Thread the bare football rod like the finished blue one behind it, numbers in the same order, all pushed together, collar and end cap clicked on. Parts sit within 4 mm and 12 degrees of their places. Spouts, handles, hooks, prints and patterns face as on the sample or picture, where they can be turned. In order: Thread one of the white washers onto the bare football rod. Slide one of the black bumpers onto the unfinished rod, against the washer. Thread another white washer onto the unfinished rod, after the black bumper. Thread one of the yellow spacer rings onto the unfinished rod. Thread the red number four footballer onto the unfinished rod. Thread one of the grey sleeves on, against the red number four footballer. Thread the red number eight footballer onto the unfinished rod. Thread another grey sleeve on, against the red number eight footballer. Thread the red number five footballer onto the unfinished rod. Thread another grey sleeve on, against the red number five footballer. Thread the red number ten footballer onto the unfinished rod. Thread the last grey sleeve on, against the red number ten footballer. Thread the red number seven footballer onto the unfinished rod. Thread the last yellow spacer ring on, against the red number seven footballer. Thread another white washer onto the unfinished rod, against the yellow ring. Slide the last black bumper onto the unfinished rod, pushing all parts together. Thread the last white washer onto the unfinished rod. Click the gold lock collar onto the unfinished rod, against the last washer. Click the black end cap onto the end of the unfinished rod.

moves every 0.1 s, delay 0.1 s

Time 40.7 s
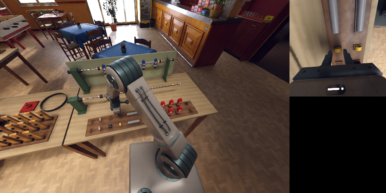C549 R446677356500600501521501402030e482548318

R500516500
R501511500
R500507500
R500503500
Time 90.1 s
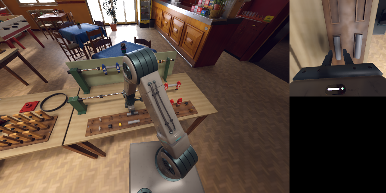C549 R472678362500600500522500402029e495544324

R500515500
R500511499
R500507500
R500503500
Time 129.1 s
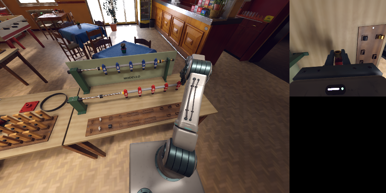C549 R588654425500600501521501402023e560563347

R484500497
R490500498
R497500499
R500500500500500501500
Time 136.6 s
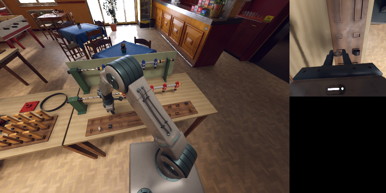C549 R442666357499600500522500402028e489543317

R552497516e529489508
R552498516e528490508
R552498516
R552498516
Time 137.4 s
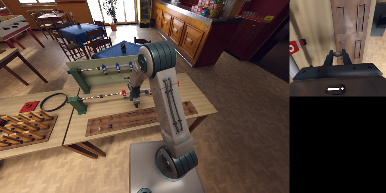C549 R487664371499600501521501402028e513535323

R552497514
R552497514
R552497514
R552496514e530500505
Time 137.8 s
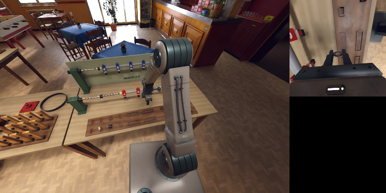C549 R510662377500600500522501402028e525535325

R552496514
R553496514
R552497515500500500500
R552496515
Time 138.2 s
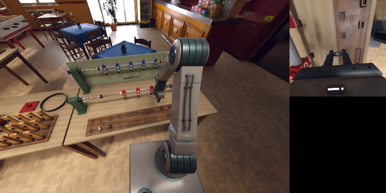C549 R533661384500600501522501402028e537536327

R552496515
R552496515
R551496516
R551496517
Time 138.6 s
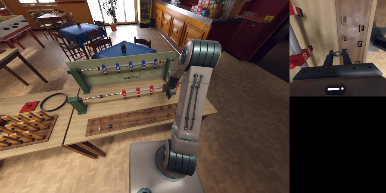C549 R556659390500600500522500402028e548539329

R551496519
R550496520
R549496523e527518509
R546495528
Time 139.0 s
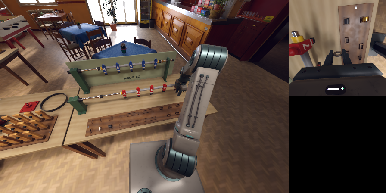C549 R578657399500600500522500402028e559545334

R541495533
R529496540
R513497546
R500497542
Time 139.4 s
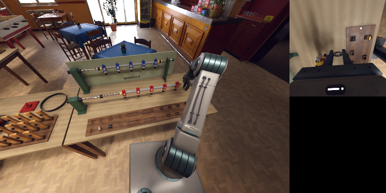C549 R594655415499600500521500402028e566559343

R493498531
R493498518
hold
hold
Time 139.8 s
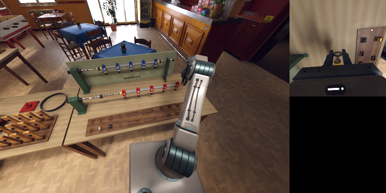C549 R592654426500600500522500402028e564566348

R500500500
hold
R497500500
R492499498
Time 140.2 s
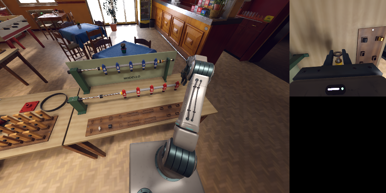C549 R591654426500600501522501402028e564566348

R488499497
R489500497
R489500498
R488500498
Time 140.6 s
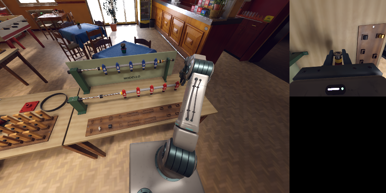C549 R587654425500600501521501402028e562563347

R489500497
hold
hold
hold
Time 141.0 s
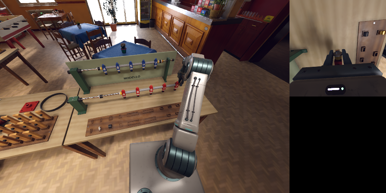C549 R584654424500600501522501402028e560561346

R500500500500500500510
R500500500500500500506
hold
hold
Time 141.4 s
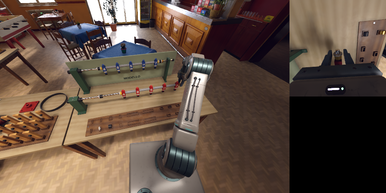C549 R584654424500600501522501402034e560562347

R500498500
R500489500
R499477500
R495462498
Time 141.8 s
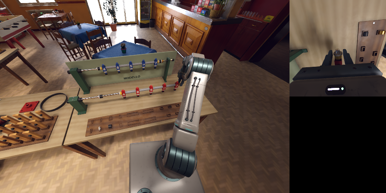C549 R584651424500600501522501402034e560560345

R489453496
R477457490
R465468483
R457484477
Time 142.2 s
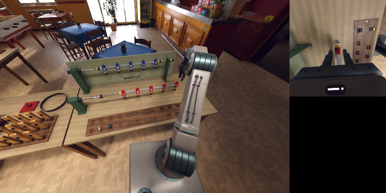C549 R576633421500600501522501402034e553548338

R454496473e481473477
R453505472
R454509472
R454512472
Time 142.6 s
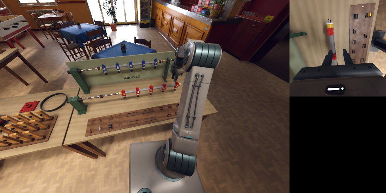C549 R556632410500600501522501402034e545537328

R455513472
R455514472
R455514472
R455515472
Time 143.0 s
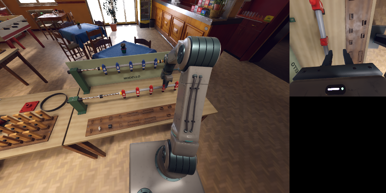C549 R536638397500600501522501402034e536532322

R456515472
R456515473
R456516473
R455516472
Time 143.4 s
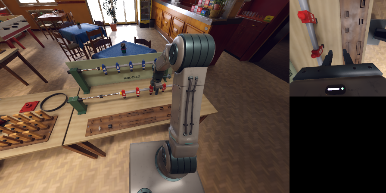C549 R517645385500600501522501402034e528530318

R455515472e484499496
R456515472
R456516473
R455516473
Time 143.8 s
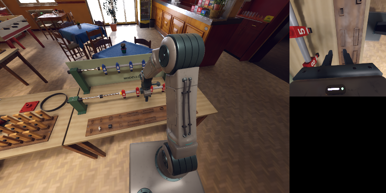C549 R497652373500600501522501402034e520530317

R455515473
R456515472
R456516472
R456516472
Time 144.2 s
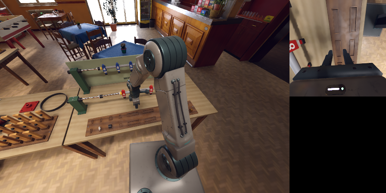C549 R477659361500600500522501402034e508532316

R456515472
R455515473500500500500
R455515473e470512496
R456515473e471513495
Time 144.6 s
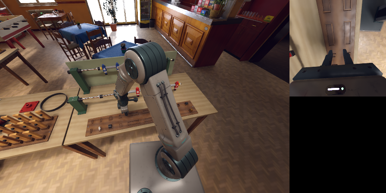C549 R458666348500600500521500402034e495537314

R456515473e469514493
R457515472e468515491
R459514474e471515490
R469511481
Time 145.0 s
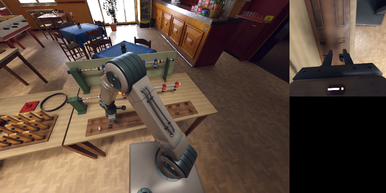C549 R439673336500600500521500402034e481544310

R480507488
R490503494
hold
hold
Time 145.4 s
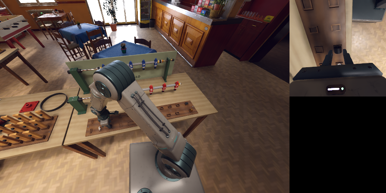C549 R431675332500600500521500402034e477546308

R501500500
R501502500
R501511500
R500519500
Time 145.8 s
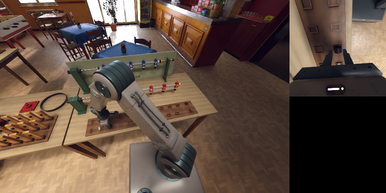C549 R431676332500600500521500402034e476547309

R500520500
R500515500
R500507500
hold
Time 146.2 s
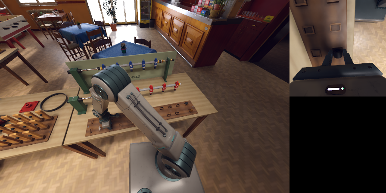C549 R431684332500600500521500402034e473551310

R500500500
hold
R500500500500500500466
hold
hold
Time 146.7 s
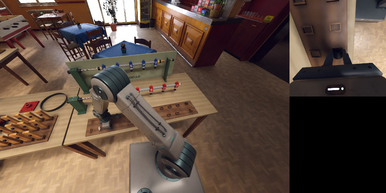C549 R431684331500600500521500402028e473551310

hold
R501498500
R501488500
R504477502
R518470507
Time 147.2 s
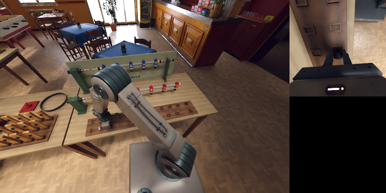C549 R432679332500600500521500402028e476548309

R533469514
R544475518
R549482520e536480508
R551488522e535485510
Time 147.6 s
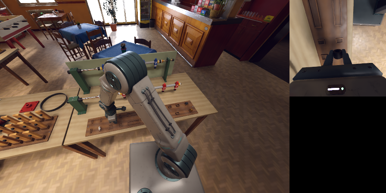C549 R449668339499600500521500402028e491537310

R551491523e533488509
R551494522
R551495523
R551497523
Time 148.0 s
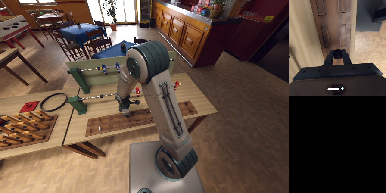C549 R471665349499600500522500402028e505533314

R551497523
R551498523
R551498523500500500500
R552497522
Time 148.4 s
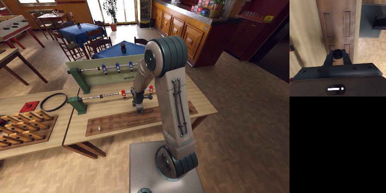C549 R494664359499600500522500402028e517531318

R552497522
R552497522
R551497521e531502507
R551497521
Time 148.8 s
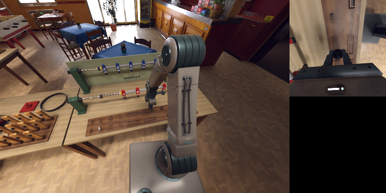C549 R517663369500600500522500402028e530532321

R552496521
R552496521500500500500
R552496522
R552496522
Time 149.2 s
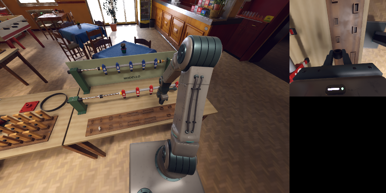C549 R540661379499600500522500402028e542534324

R551496522
R550496523
R551496524
R551496524
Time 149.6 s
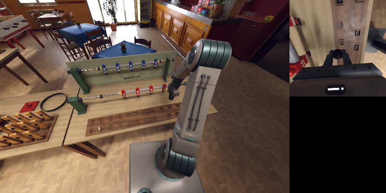C549 R562659389500600500522500402028e553538327

R550496525e528516509
R549496527e527519511
R548495530
R543495535
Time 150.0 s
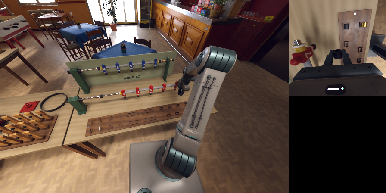C549 R584657400500600500522500402028e564546333

R536496540
R523496545
R509495548
R498496540
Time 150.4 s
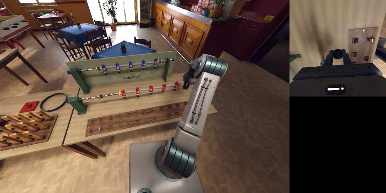C549 R594655419499600500522500402028e568561343

R494498527
R495498513
hold
hold
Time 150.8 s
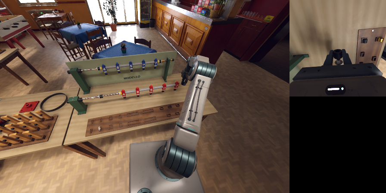C549 R592654426500600500522500402028e567567347

hold
R495500499
R490500498
R488499498
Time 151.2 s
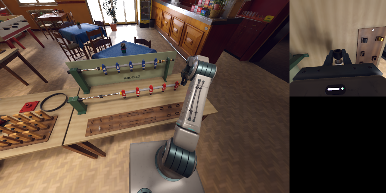C549 R590654426500600500522500402028e566566347

R488500498
R485500498
R479500497
R467500495
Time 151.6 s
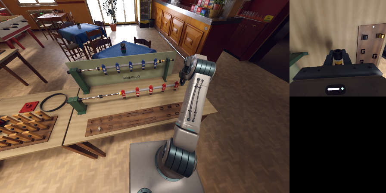C549 R585654425501600501521501402028e562563346

R456500492
R450500491e483483494
R449500490
R449500490
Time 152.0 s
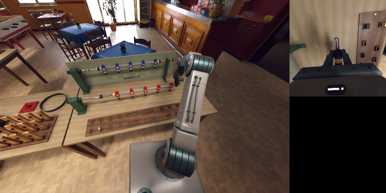C549 R569654421501600501521500402028e555556344

R450500491
R455500492
R462500493
R470500496
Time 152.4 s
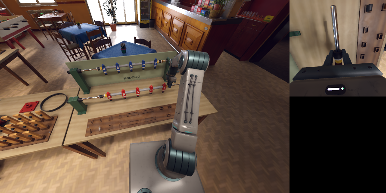C549 R553654418501600500521500402028e547551342

R479500498
R485500499
hold
R485500499
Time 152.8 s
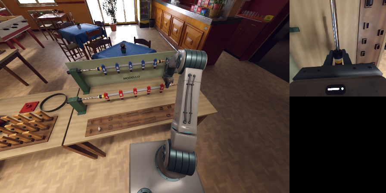C549 R551654417502600501521500402028e545551342

hold
R486500500500499503510
R491500500500499503506
R498500500
R509500500
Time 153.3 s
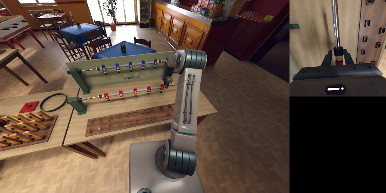C549 R549654417500600501522501402034e547551342

R510498500500501500500
R505489500
R502477499
R499464493
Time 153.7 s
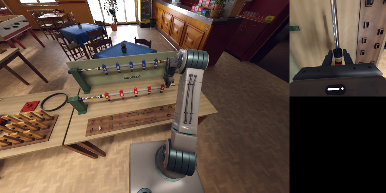C549 R552651417500600501521501402034e547549340

R493456486
R480461476
R469474469
R461489467e487478474
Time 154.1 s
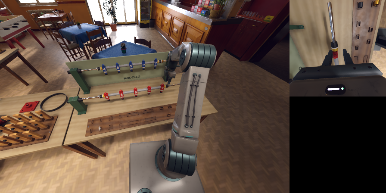C549 R546635410500600501521501402034e542537328

R457500468
R456507471
R455511472
R455514472
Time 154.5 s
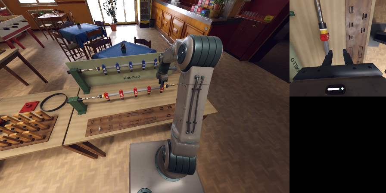C549 R527635396500600501521501402034e536531320

R455514473
R455515474
R455515474
R455515473
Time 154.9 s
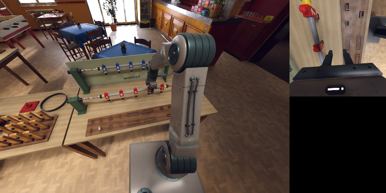C549 R508642384500600501521501402034e528529317

R455515473
R456516473
R456516474
R455515474
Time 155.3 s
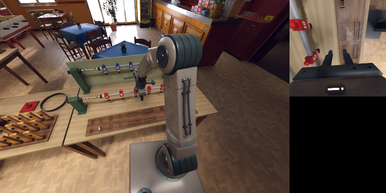C549 R488649372500600501521501402034e518530316

R455515473e479506501
R456516473
R456516474
R455515474
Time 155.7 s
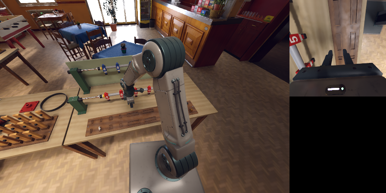C549 R468656361500600500521500402034e507533316

R455515474
R456515473
R455515474
R455516474
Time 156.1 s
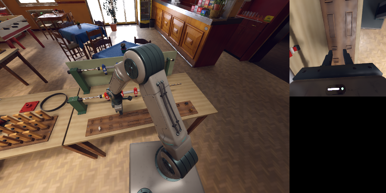C549 R448662349500600500521500402034e494538315

R455516474e469517496
R455515474e470518495
R456515474e469519492
R457515474e469519490
